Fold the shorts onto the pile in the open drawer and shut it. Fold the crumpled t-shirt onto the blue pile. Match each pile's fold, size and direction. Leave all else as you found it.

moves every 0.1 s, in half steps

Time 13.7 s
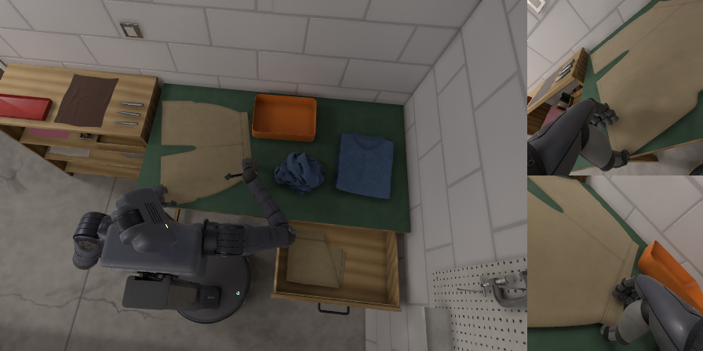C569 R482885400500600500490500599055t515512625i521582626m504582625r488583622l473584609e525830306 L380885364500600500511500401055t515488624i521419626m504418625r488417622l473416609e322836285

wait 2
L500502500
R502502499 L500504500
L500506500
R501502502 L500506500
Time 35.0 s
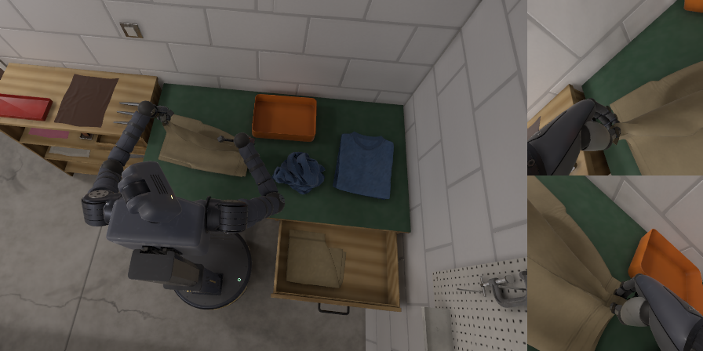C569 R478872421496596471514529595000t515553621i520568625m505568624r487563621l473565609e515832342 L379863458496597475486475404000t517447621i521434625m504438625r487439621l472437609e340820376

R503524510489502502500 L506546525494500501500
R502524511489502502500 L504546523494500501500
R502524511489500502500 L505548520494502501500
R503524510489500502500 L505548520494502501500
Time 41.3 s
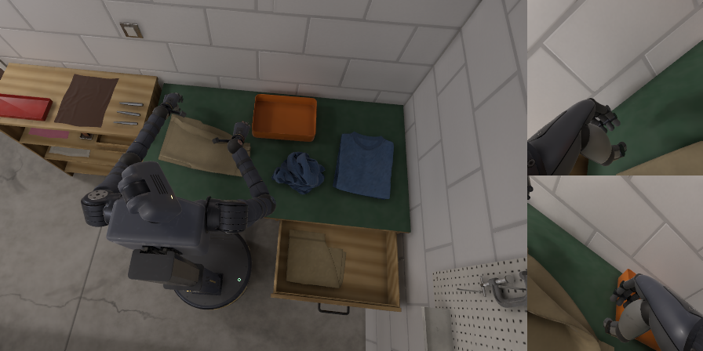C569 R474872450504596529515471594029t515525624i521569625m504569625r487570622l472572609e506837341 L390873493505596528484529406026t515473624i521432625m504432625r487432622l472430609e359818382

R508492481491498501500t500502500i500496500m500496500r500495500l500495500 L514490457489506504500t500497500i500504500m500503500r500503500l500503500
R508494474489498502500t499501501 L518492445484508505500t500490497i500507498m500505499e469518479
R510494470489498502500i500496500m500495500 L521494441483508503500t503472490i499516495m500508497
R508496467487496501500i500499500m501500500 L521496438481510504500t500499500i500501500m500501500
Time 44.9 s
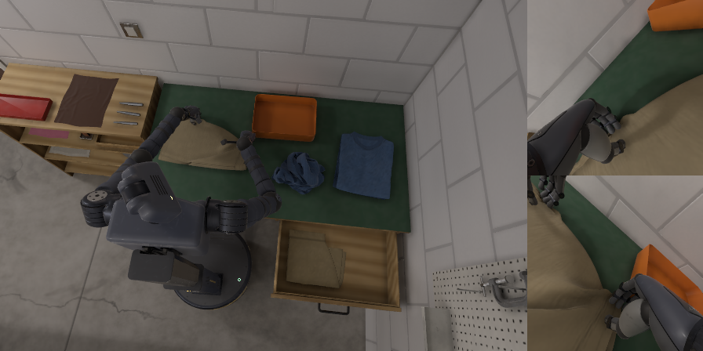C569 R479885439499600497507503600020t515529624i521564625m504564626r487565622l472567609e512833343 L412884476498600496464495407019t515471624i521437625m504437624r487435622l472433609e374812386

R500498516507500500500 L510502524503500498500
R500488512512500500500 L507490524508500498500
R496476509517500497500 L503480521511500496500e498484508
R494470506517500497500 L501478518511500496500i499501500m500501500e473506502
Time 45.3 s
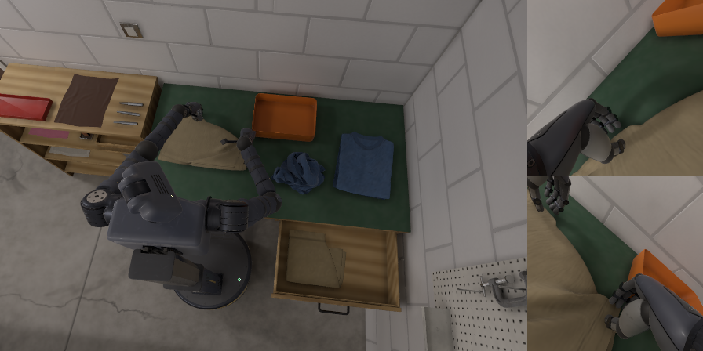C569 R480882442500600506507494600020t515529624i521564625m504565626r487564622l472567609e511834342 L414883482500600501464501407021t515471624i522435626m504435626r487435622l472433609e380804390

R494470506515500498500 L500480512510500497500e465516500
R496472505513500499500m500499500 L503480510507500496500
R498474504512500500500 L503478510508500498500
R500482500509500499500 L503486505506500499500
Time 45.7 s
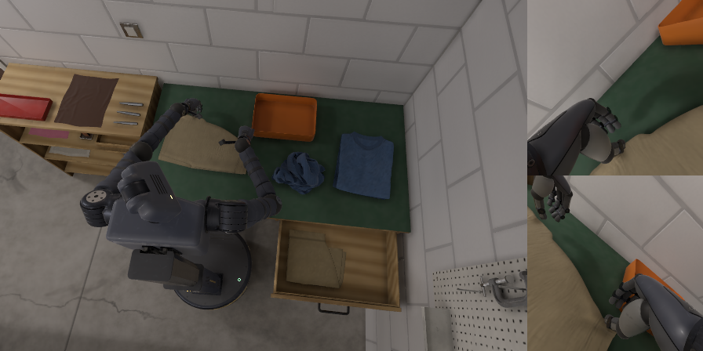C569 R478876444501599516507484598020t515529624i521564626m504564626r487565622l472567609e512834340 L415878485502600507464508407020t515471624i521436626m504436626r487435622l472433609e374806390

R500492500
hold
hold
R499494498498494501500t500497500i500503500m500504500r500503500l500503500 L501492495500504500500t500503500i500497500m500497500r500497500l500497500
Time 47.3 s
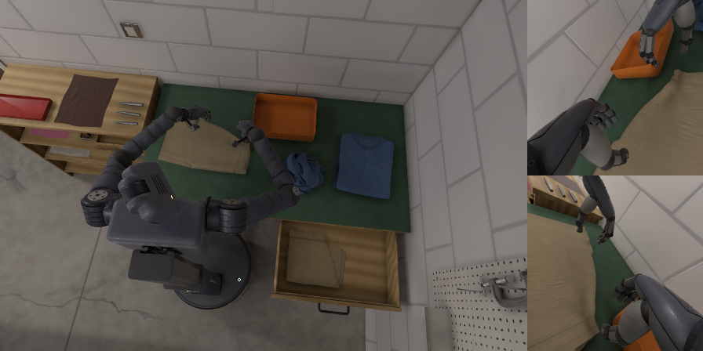C569 R479861440495600508450490586050t515514624i521579626m504579626r487580622l472582609e531817345 L427860456504600504427505432050t515486624i521421626m504421626r487420622l472418610e350815384

R500500493498470497500 L536500443498528501500
R501500495498470497500 L538498442498528501500
R501502495498468497500 L541500440498528501500
R501500495499468498500 L545502438498528501500
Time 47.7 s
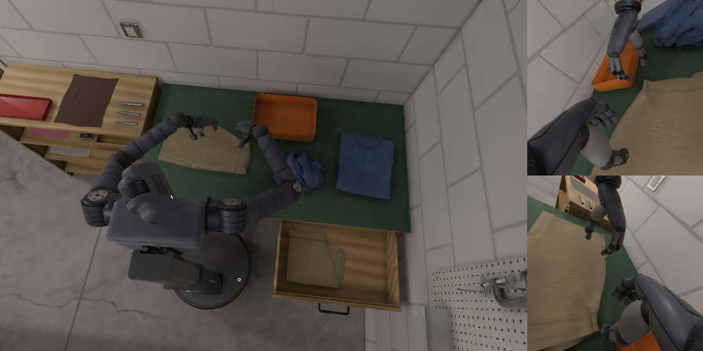C569 R479861438496600506431493572050t515514624i521579626m504579626r487580622l472582609e532814348 L436860443503600502414504449050t515486624i521421626m504421626r487420622l472418610e350816383

R501500495497470499500 L547502439498528501500
R501502495496470498500 L549502438499528503500
R501502495498468497500 L551502437501528502500
R501502495499468498500 L552502436500528500500
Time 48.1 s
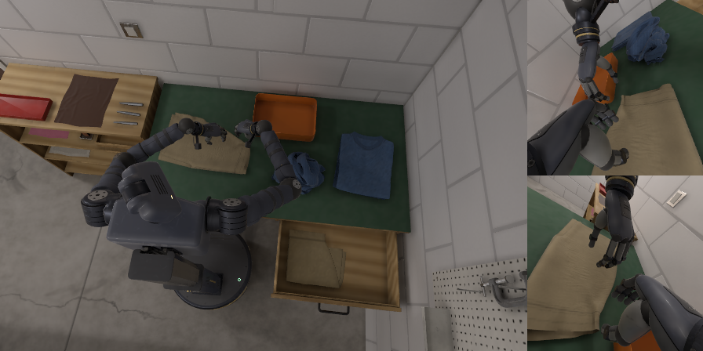C569 R479862437496600504417495556050t515514624i521579626m504579626r487580622l472582609e531813351 L445860431502600502406503467050t515486624i521421626m504421626r487420622l472418610e354817383

R501502495499470498500 L552504436498528501500
R500502496498472497500 L553504438498526501500
R502504496498472497500 L554506439498526501500
R502504496498472497500 L554506439498526501500
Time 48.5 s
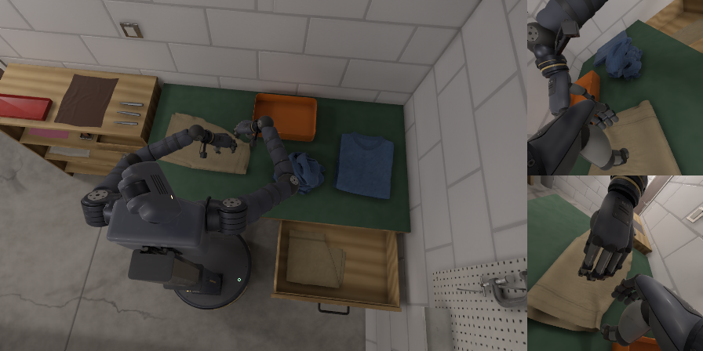C569 R480862436498600502406497533050t515514624i521579626m504579626r487580622l472582609e528812356 L459861416501600500401502490050t515486624i521421626m504421626r487420622l472418610e362818382

R502504496498472497500 L554506439500524500500
R501504497499476498500 L550506444500520500500
R501504497499480498500 L544506453499518503500
R501504497499486498500 L533504466498514501500
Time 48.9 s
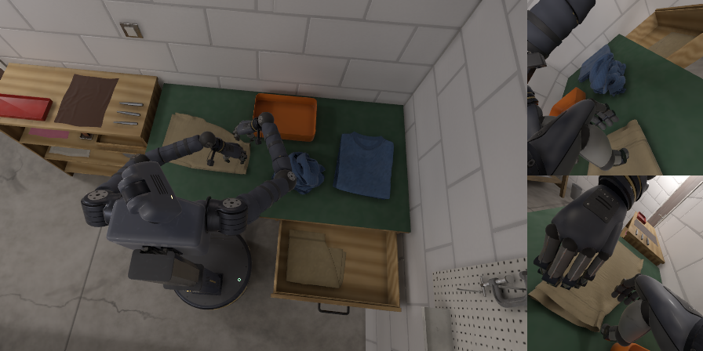C569 R480863435499600500401499515050t515514624i521579626m504579626r487580622l472582609e526811360 L470863403500600500400500506050t515486624i521421626m504421626r487420622l472418610e371819381

R500502500499490498500 L522502478500508500500
L510502489500504500500
L502500496
hold
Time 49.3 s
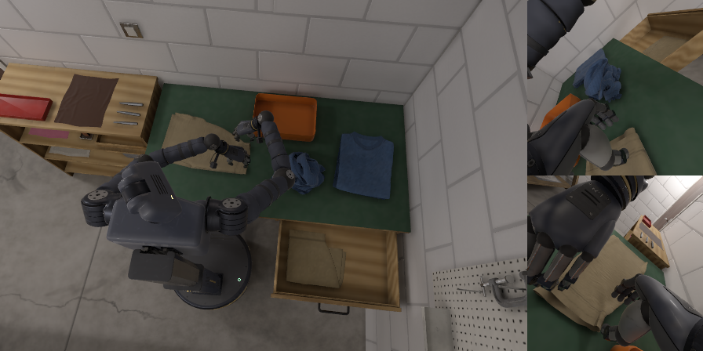C569 R480864435500600500401500510050t515514624i521579626m504579626r487580622l472582609e525810361 L473863400500600500401500510050t515486624i521421626m504421626r487420622l472418610e374819381

hold
R500506500 L503506501
R502514499 L507516503e505496501
R503524501 L509524504500502500500e509490507
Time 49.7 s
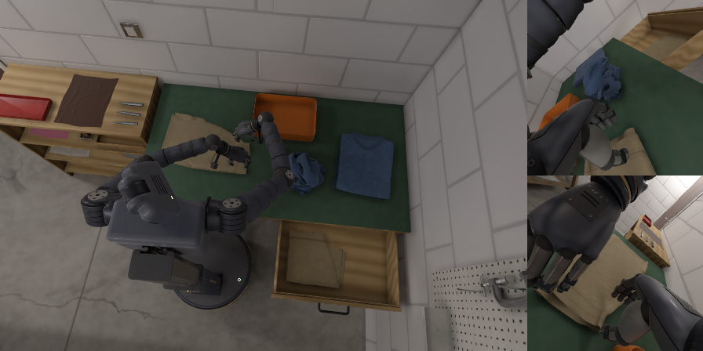C569 R480865435500600500401500511050t515514624i521579626m504579626r487580622l472582609e524811361 L474865401500600500401500510050t515486624i521421626m504421626r487420622l472418610e375819381

R501532502 L510532505500504500500e511488507
R500540500 L511540507e514488508
R501544502 L510544505502502499500e516488507
R501546502 L507548503502504499500e515492502
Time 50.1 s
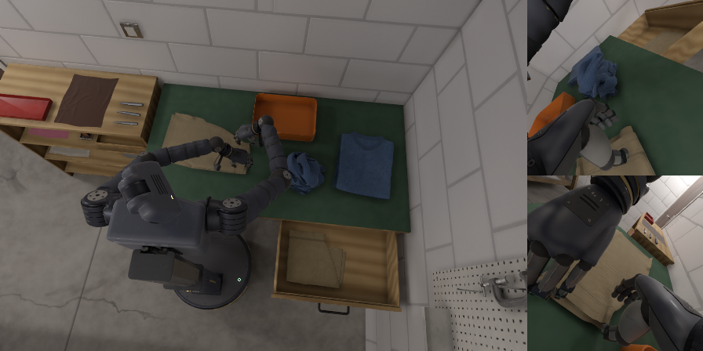C569 R481875436500600500401500511050t515514624i521579626m504579626r487580622l472582609e521813361 L476875402500600500401500513050t515486624i521421626m504421626r487420622l472418610e378816383

R500548500 L504548502e515496498
R499544498 L501544502e513504494
R499538498 L500538500
R499528498 L499528498
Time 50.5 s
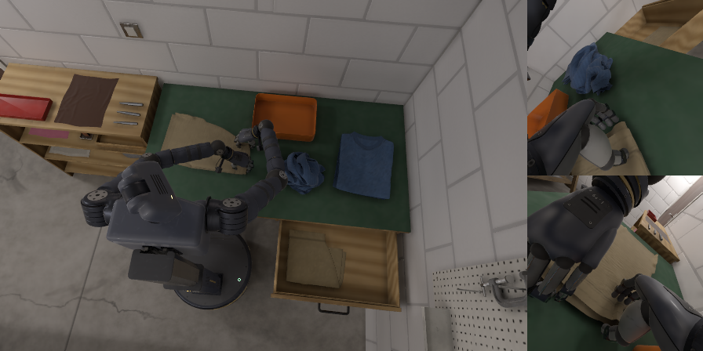C569 R481884435500600500401500511050t515514624i521579626m504579626r487580622l472582609e517816362 L477884402500600500401500514050t515486624i521421626m504421626r487420622l472418610e381816381

R500518500500500500500 L499518498
R500508500
L500502500
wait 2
R500502500 L500502500
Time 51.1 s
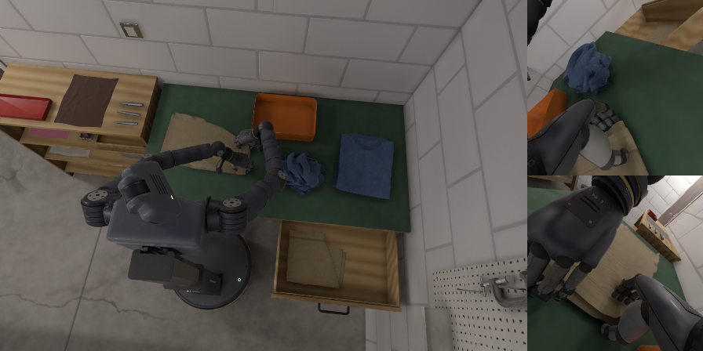C569 R481886435500600500401500511050t515514624i521579626m504579625r487580622l472582609e516817362 L477886402500600500401500514050t515486624i521421626m504421626r487420622l472418610e382817381

R500504500 L500504500
R500506500
R500508500i500501499 L500504500
hold
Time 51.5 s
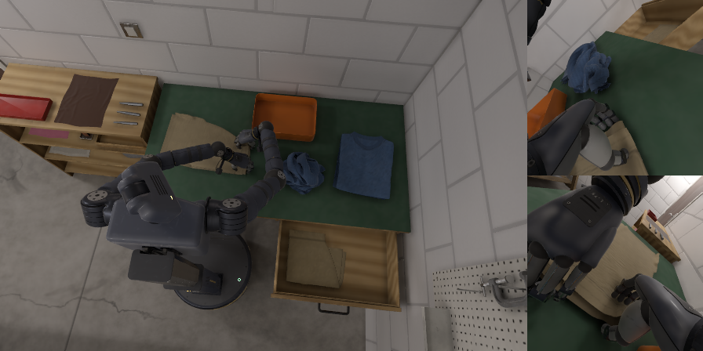C569 R480886435499600500401499511050t515514624i521578625m504579625r487580622l472582609e516817362 L477886402500600500401500514050t515486624i521421626m504421626r487420622l472418610e382817380

L500506500
Rm500501500 L498506501
Ri500501501 Lt501500501
R500508500
hold
Ri499502500
hold
Ri499503500 Lt502499500
Ri500503501m500502501
R503506501
hold
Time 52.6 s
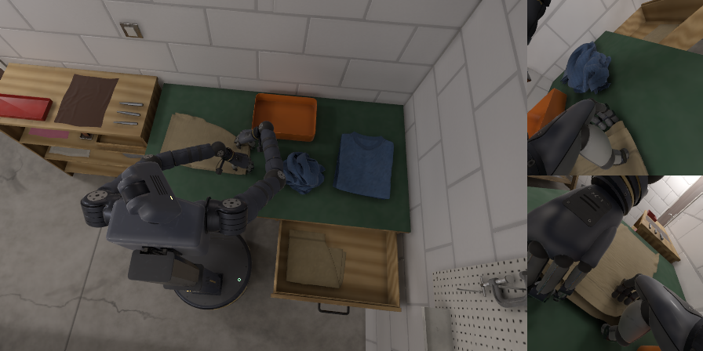C569 R481886435499600500401499511050t515514624i521579625m504579625r487580622l472582609e516817362 L477886402500600501401500514050t515486625i521421626m504421626r487420622l472418610e382817380

Rm500502501 Lt502499500
Rt500505500i500495500m500496500r500495500l500496500 Lt501495500i500505500m500506500r500505500l500503500
Lt500495500
Rt500505500i500494500m500495500r500495500l500496500 Li500506500m500506500r500505500l500503500
Rt500504500i500494500m500495500r500495500l500496500 Lt500495500i500506500m500506500r500505500l500503500
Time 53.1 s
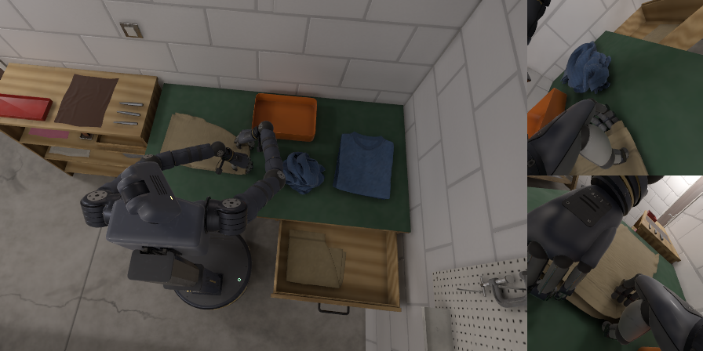C569 R480886436499600500401499510044t515518624i521577626m504577625r487576622l472579609e516817363 L476886402500600501401500514044t515485625i521425626m504426626r487424622l472420610e382817380

Rt500504500i500494499m500495500r500494500l500495500 Lt500495500i500506500m500506500r500505500l500503500
Ri500493499m500495500 Lt500495500i500507500m500506500r500505500l500503500
Rt500504500m500495500r500494500l500495500 Lt500494500i500507500m500506500r500506500l500504500
Rt500504500i500495500m500495500r500494500l500495500 Lt501493499i500507499m500506499r500506500
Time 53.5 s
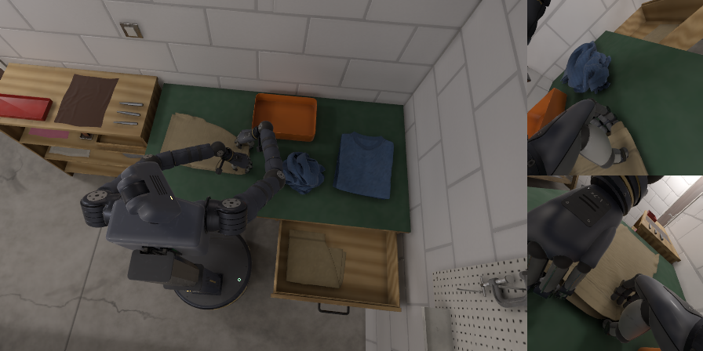C569 R480886436499600500401499510036t515521624i521572625m504572625r487569622l472573609e515817363 L476886402500600500401500514036t514484625i521433626m504433626r487431622l472424610e382817380

Rt500504500i500495500m500495500r500494500l500495500 Lt501497499i500507499m500506499r500506500l501504500
Rt499504500i500495500m500495500r500494500l500495500 Li500506500m500506500r500506500l501505500
Rt499505500i500494500m500495500r500494500l500495500 Lm500505500r500506500
Rt500505500i500494500m500495500r500494500l500495500 Li500505500m500505500r500506500l500505500
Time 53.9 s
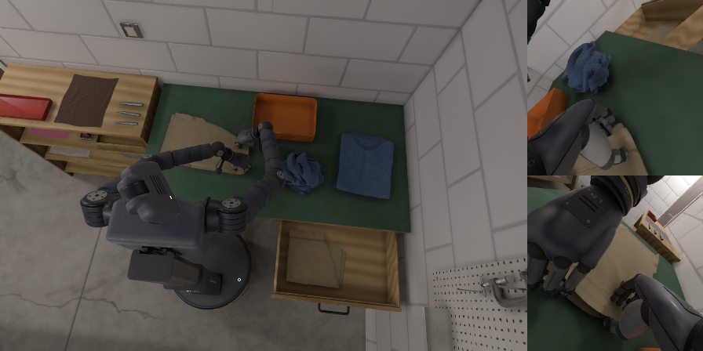C569 R480886436499600500401499510030t515525625i521570626m504568625r487563622l472567609e515817363 L476886402500600501401500514029t515484624i521440626m504439626r487437622l473429610e382817380

Rt500505500i500493500m500495500r500494499l500494500 Li500506500m500506500r500506500l500505500
Rt500506500i500497500m500494500r500493499l500494500 Li500506500m500506500r500506500l500505500
Ri500497499m500494500r500494500l500494500 Li500506499m500506499r500506500l500506500
Rt500506500i500498499m500494500r500495500l500494500 Li500507499m500506499r500506499l500506500
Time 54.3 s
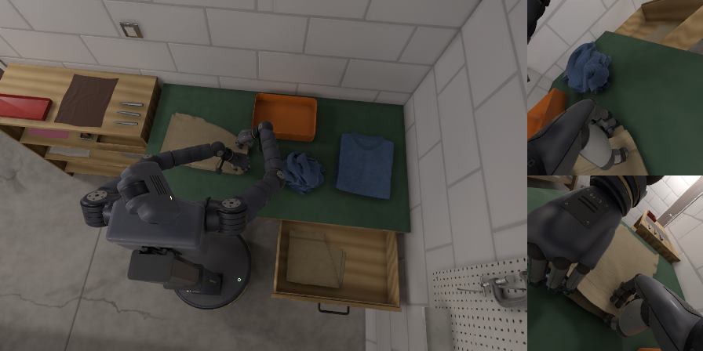C569 R480886436499600500401499510021t515530625i521569626m504564626r487555622l472559609e515817363 L476886402500600501401500514023t515484624i521446626m504446626r487445622l473436610e382818380

Rt500506499m500496499r501494500l500494500 Li500507498m500506499r500506499l500506500
R506508499t500507499m500498499r501494499l500494500 L500506500m500505500r500506500l500506500
Rt499506500r500494500l500494500 Lt500494500i500502499m500501500l500508499
Rt499505500l501495500 Lt502477496i499508497m500503498l500509499
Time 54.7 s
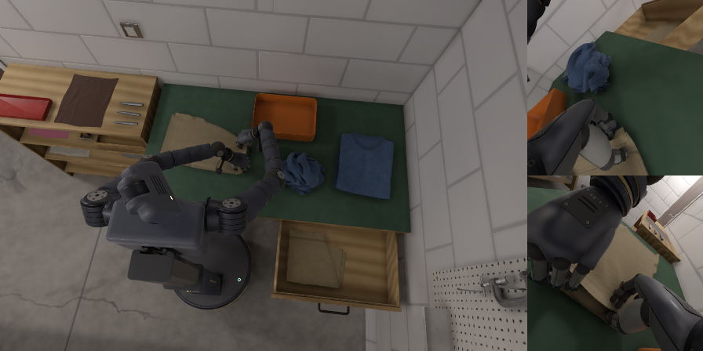C569 R480886436499600500401499510015t516535624i521567626m504563626r488550622l472553610e516817362 L476886402500600501401500514018t515484624i521452625m504451625r487451622l472443610e382818380

Rt499505500 Lt504460488i498517492m501507495
Rt499507499 Lt506450479i497524487m501512493
Rt499508500 L502506499t506457480m501512494
Rr501499499 Lt506459480
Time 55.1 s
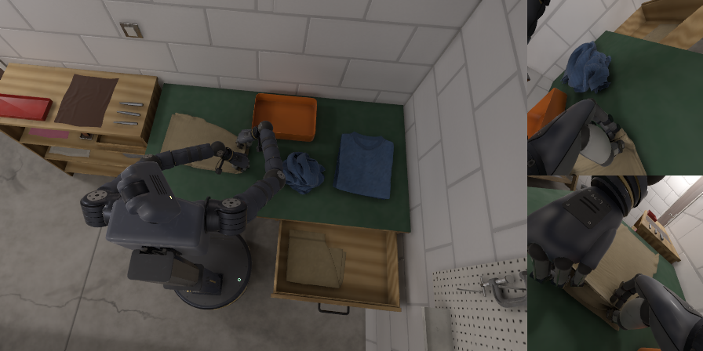C569 R480886436499600500401499510010t515540625i521567626m504563626r487548623l473549610e516817362 L476886402500600501401500514000t514470623i521456623m505454623r487453622l472451609e382817380

Rt500507499 Lt507459480m501511495
Rt500514496i500492499m500494499r501508499l500509500 Lt507458479i497521488m501511494
Rt502530486i499483495m501490496 Lt507458479
Rt505542475i499475491m501485494 Lt507457479
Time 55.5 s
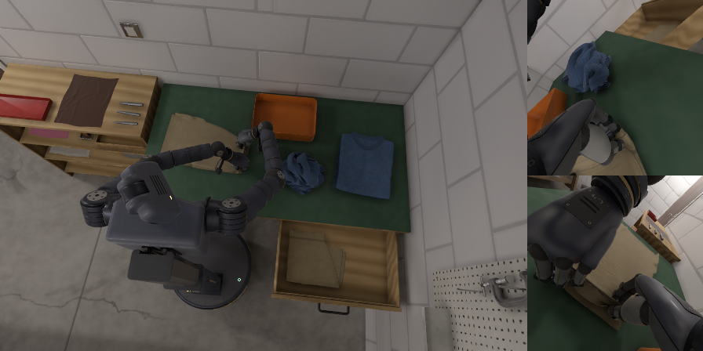C569 R480886436499600500401499510004t516545625i521566626m504563626r488551622l473553610e516817362 L476886402500600501401500514000t514470623i521456624m504455624r487453622l472451609e382817380

Rt506544472i499474489m501483493r500502500 Lt507457478
R507506500
Lt507457478
R506508499l500499500
Ri497475490
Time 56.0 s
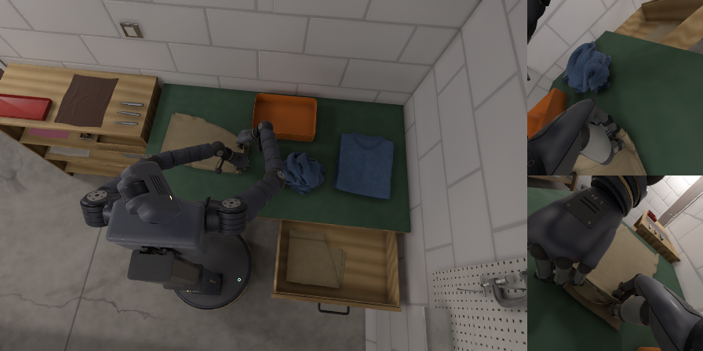C569 R480886436499600500401499511000t517548624i523564625m504563626r488556622l473558610e516817362 L476886402500600501401500514000t514470623i521456624m504455624r487453622l472451609e382817380

hold
hold
hold
hold
R505506501
hold
hold
hold
L503506498
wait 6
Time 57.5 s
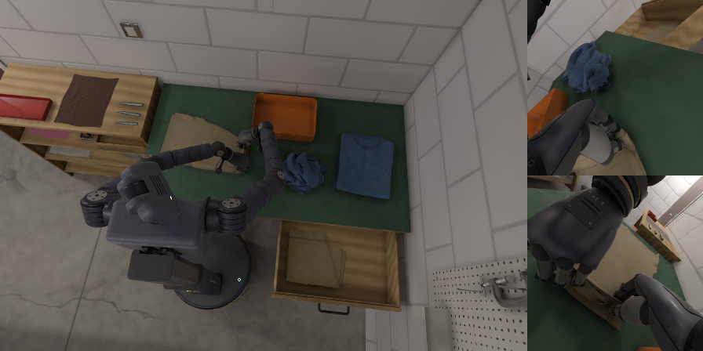C569 R480886435499600500401499510000t515548624i519565625m503563626r488556622l473557610e516817362 L476886402500600501401500514000t514470623i521456624m504455624r487453622l472451609e382817380

R505500501501500502500t505536478i501478491m501487494r500502500l499503500
R505494501500500504500t502510494i501493497m501500498r499511501l499511501
R504492502500502504500t500475501i501511500m501514499r500520501l497521501
R503490501501502506500t500465501i501517500m501519499r500523500l498521500
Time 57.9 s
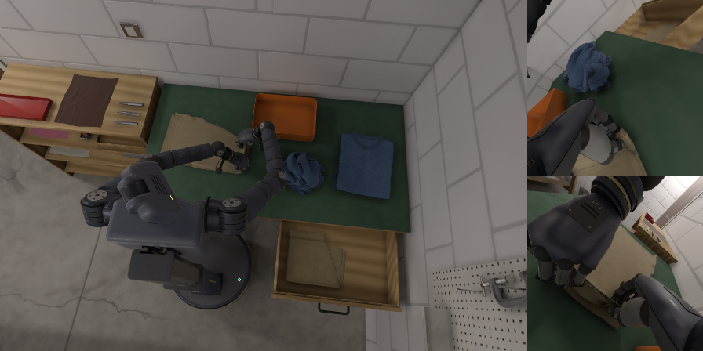C569 R480884436496600501401496511014t516540624i520569625m504569625r487570623l471572611e517817362 L476886402500600501401500514000t514470623i521456624m504455624r487453622l472451609e382817380

R503492501501500509500t499459500i501520501m500519500l501516499 L501506497
R504498502501500509500t499477499i500511500m500510500r500509499l502509498
R504500502501500506500t499492499i500503500m500502500l502505499
Ri500499500
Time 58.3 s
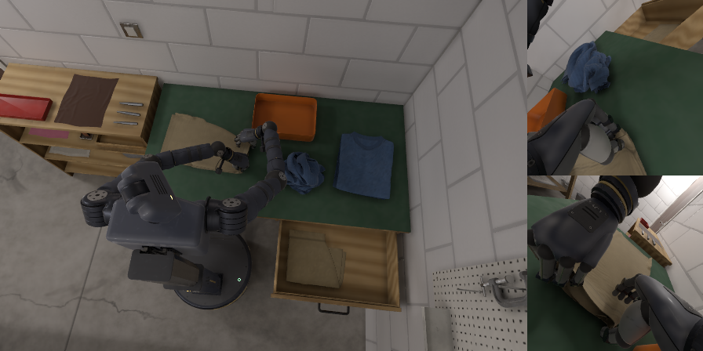C569 R481883436491600501401491511058t515510624i521583625m504583625r487582622l472585609e517817361 L476886402500600501401500514000t514470623i521455624m504455624r487453622l472451609e382817380

Rt500502500
Ri500499500
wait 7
R500502500
R500508500
R500516500
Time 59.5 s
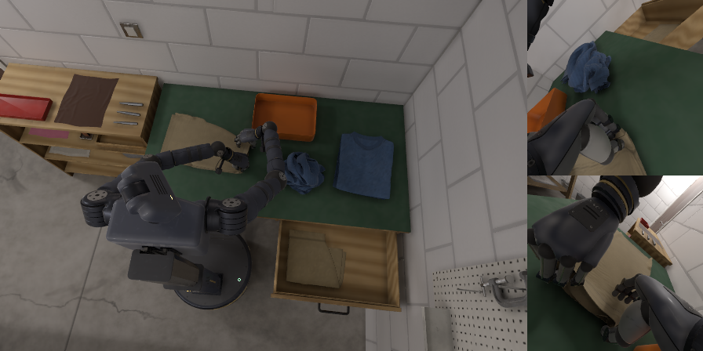C569 R481884436491600501401491511056t515511624i521582626m504582625r487583622l473585609e516817361 L476886402500600501401500514000t514470623i521455624m504455624r487453622l472451609e382817380

R500518500
R501514502
R503508501
hold
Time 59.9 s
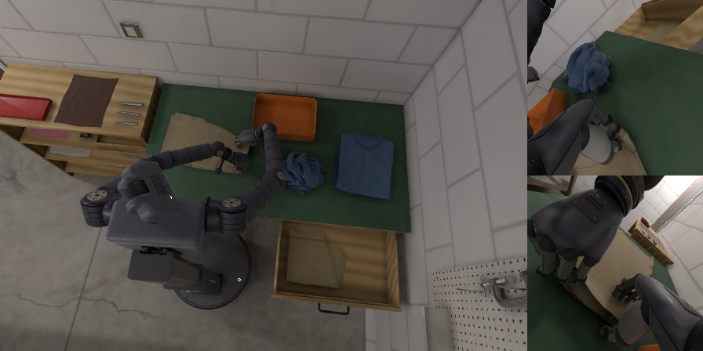C569 R481886436491600502401491511056t515511624i521582626m504582625r487583622l473585609e515818362 L476886402500600501401500514000t514469623i521455624m504455624r487453622l472451609e382817380

hold
Rt500500501
R502508499
Rt499500501
hold
hold
Rt499499500
hold
R502508499
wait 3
Rt499499499
hold
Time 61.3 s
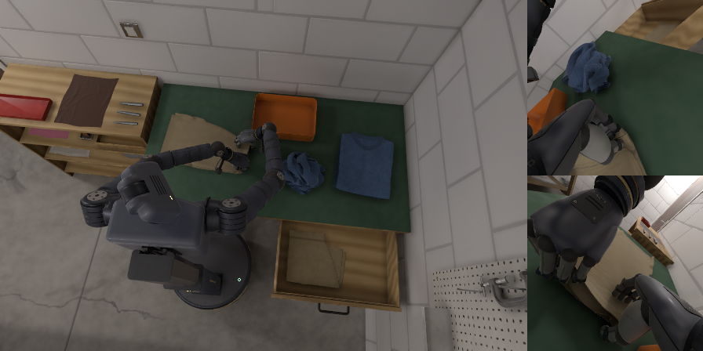C569 R481886436491600502401491511056t515511624i521582626m504582625r487583622l473585609e515818362 L476886402500600501401500514000t514469623i521455624m504455624r487453622l472451609e382817380

Rt498499499
hold
Rt499505501i500495500m500495500r500495500l500495500
hold
Rt500505501i500495500m500495500r500495500l500495500
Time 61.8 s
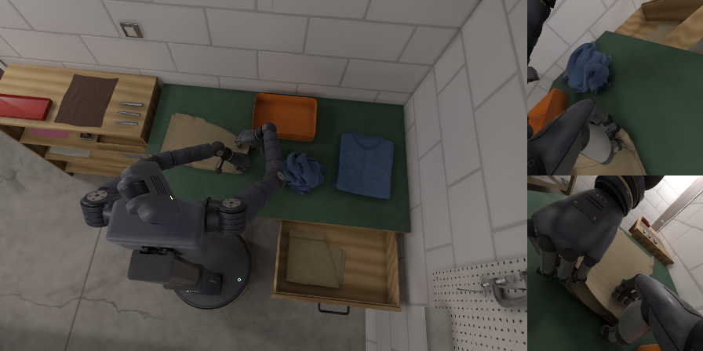C569 R481886436491600502401491511052t515512624i521579626m504579625r487579622l473581609e515818362 L476886402500600501401500514000t514469623i521455624m504455624r487453622l472451609e382817380

Rt500505500i500495500m500495500r500495500l500495500
Ri500495500m500495500r500495500l500495500
Rt499500500i500495500m500495500r500495500l500495500
Ri500494500m500495500r500495500l500495500
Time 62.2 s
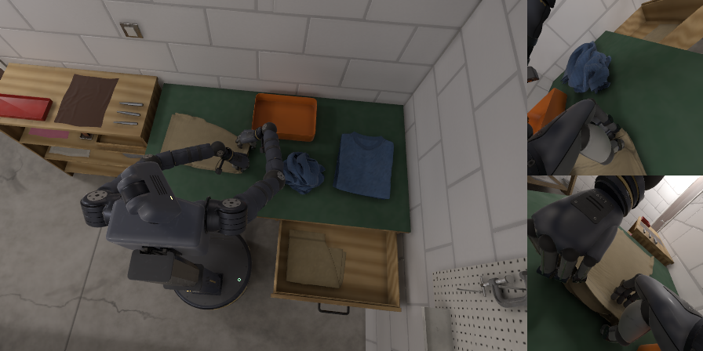C569 R481886436491600502401491511046t515512625i521573626m504573625r487573622l473575609e515818362 L476886402500600501401500514000t514469623i521455624m504455624r487453622l472451609e382817380

Ri500494500m500495500r500495500l500495500
Ri500494500m500495500r500495500l500495500
Rt500501500i500494500m500495500r500495500l500495500
Ri500493500m500495500r500495500l500495500
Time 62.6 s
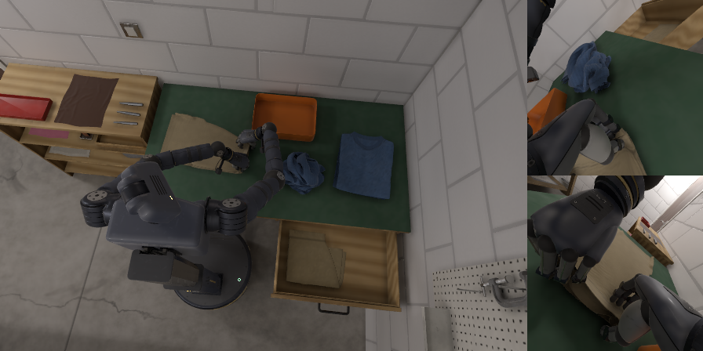C569 R480886436491600502401491511041t515511625i521567626m504568626r487567622l472569609e515818362 L476886402500600501401500514000t514469623i521455624m504455624r487453622l472451609e382817380

Ri500493500m500495500r500495500l500495500
R503508498498500501500i500492500m500494500r500495500l500495500
Ri500491499m500494500r500495500l500495500
R504508500i500490499m500494500r500495500l500495500
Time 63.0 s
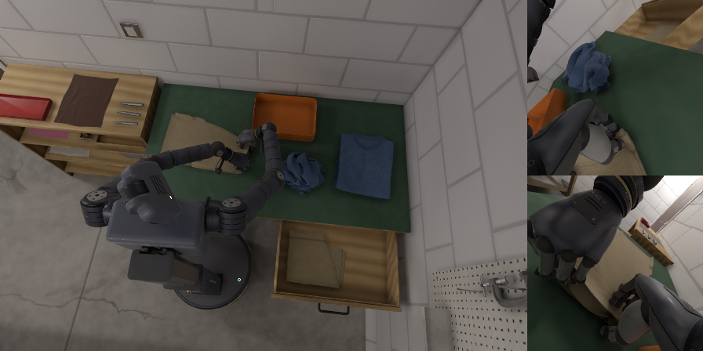C569 R480886436490600501401490511037t515511625i521562627m504564626r487561622l472563609e515818362 L476886402500600501401500514000t514469623i521455624m504455624r487453622l472451609e382817380

Ri500494498m500493499r500494500l500495500
Rm500493499r500494500l500495500
Rm500493499r500494500l500495500
R506510499m500494500r500494500l500495500
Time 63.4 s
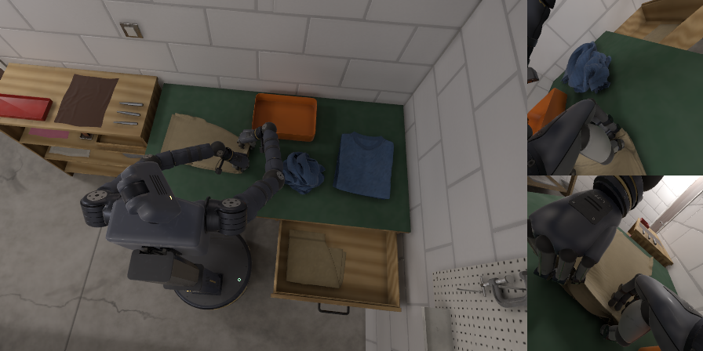C569 R480886436490600501401490511031t516513625i521558625m504559626r487554622l472556609e515818362 L476886402500600501401500514000t514469623i521455624m504455624r487453622l472451609e382817380

Rt500513499i499496499m500497499r500498500l500497500
Rt502532493i499487495m500492496
R508512498t504546484i498478490m501487493r500499499l500498500
Rt504542481i498477489m501485493r500497500l500497500
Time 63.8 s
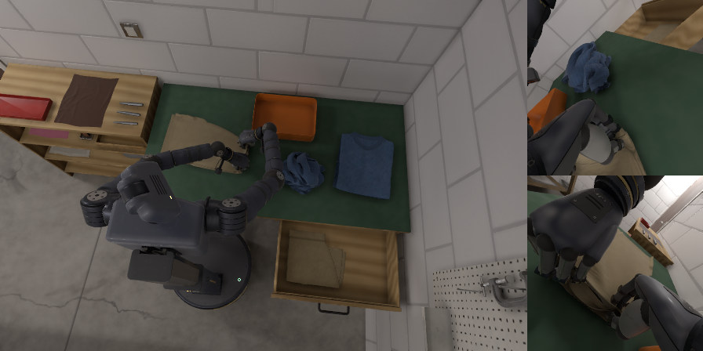C569 R480887436490600501401490511001t517535621i522551623m504553623r487552622l472554609e514818362 L476886402500600501401500514000t514469623i521455624m504455624r487453622l472451609e382817380

Rt503531484i498479490m501488495r500496500l500496500
R505510497t503531484i497478490m500488495r500496500l500496500
Rt504532483i497477489m500487495
Rt504534483i497475489m501487495
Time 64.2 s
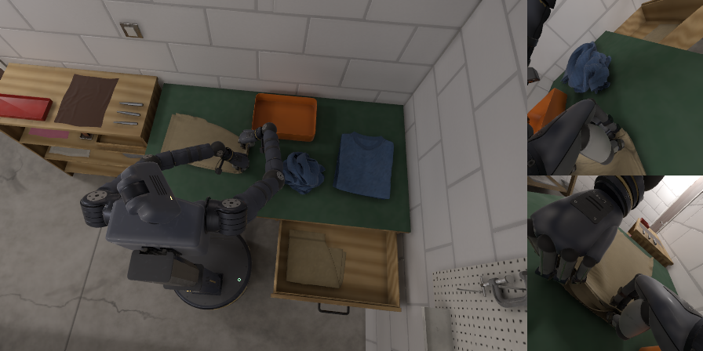C569 R480886436490599502401490511000t516535622i521550624m505550624r487548622l472549609e515818362 L476886402500600501401500514000t514469623i521455624m504455624r487453622l472451609e382817380

Rt505536482i497474488m502486495
Rt505537481i497474487m500485494
Rt505539479i496475486
R507512500t505541478
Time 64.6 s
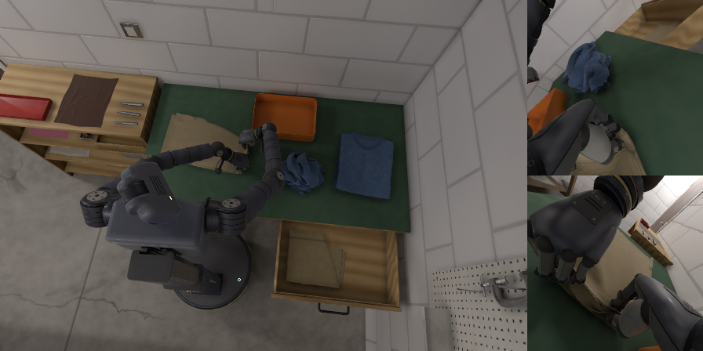C569 R480886436490599502401490511000t516534623i521548625m505548625r487548622l472549609e515818362 L476886402500600501401500514000t514469623i521455624m504455624r487453622l472451609e382817380

Rm501486492
hold
hold
R506512499t505541478
hold
hold
hold
R507512500
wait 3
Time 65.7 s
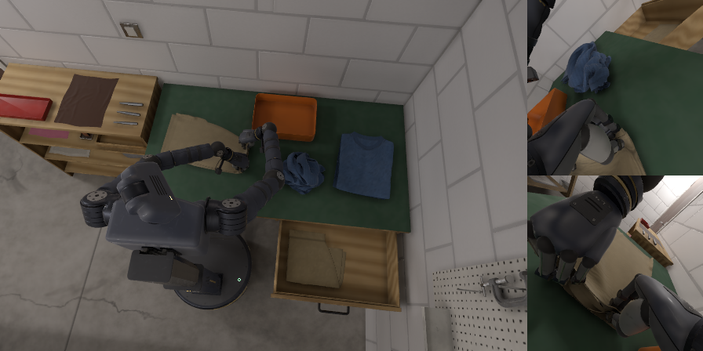C569 R480886436490599501401490511000t516535623i522549625m504548626r487548622l472549609e515818362 L476886402500600501401500514000t514469623i521455624m504455624r487453622l472451609e382817380

R506506499 L502502499
R504502500498500497500 L502496499498500501500
R504494500 L502488499
R503484501499500494500 L499480498
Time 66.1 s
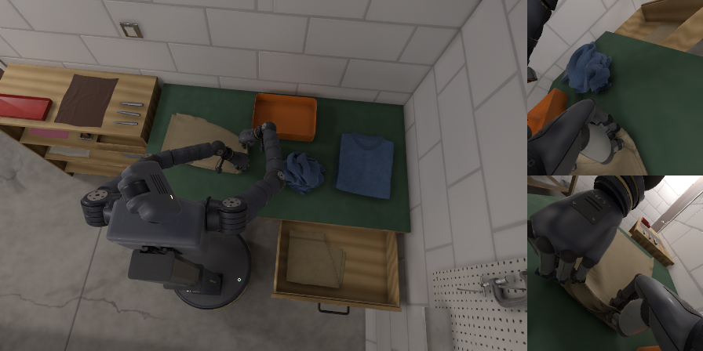C569 R480885436491600501401491510000t516535623i522549625m504548626r487548622l472549609e516817362 L476885402500600500401500514000t514469623i521455624m504455624r487453622l472451609e381817381

R500474500 L499472498
R496468500499500494500 L497468499e490480518
R496468500 L496468500498500501500e488470523
R494468501500502496500 L494468501e489476521
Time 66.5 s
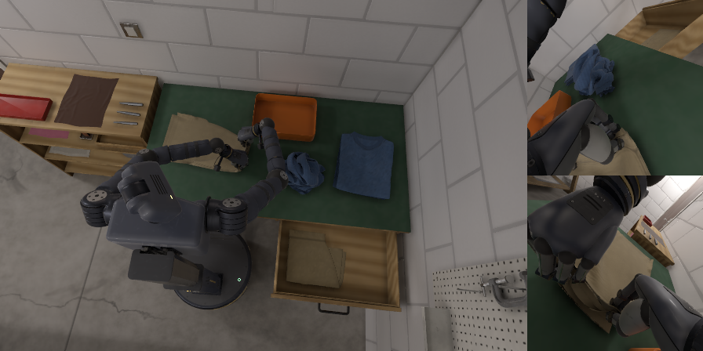C569 R480878436496600500401496511000t516535623i522549625m504548626r487547622l472549609e518815362 L475877402500600500401500514000t514469623i521455624m504455624r487453622l472451609e379813385

R494470501 L496468500e488484514
R493470500501500497500 L493470500e486488511
R491468501500500496500 L490470499e483488510
R488470500 L490470499
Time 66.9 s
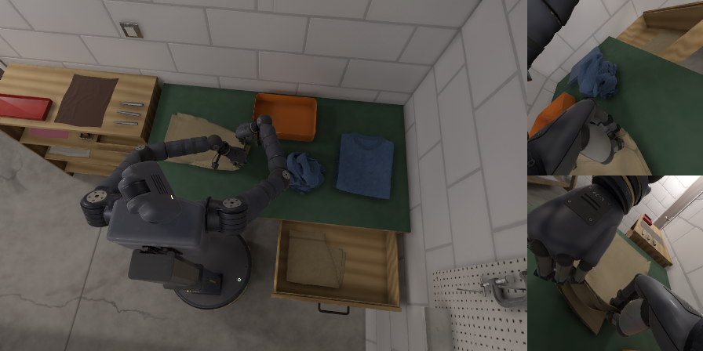C569 R478871436499600500401499511000t516535623i522549625m504548626r487547622l472549609e520814361 L474871402500600500401500514000t514469623i521455624m504455624r487453622l472451609e375810387

R488474500499500498500 L491472501
R491478501501500497500 L491478501
R494482501501500497500 L496484500
R496488500 L497488499
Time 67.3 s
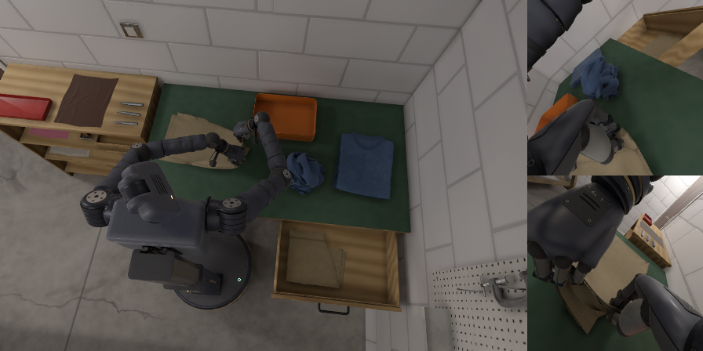C569 R476867436500600500401500511000t516535623i522549625m504548626r487547622l472549609e521812362 L472867403500600500401500514000t514469623i521455624m504455624r487453622l472451609e373808389

R497494499 L497492499
hold
hold
hold
R502506499499500503500
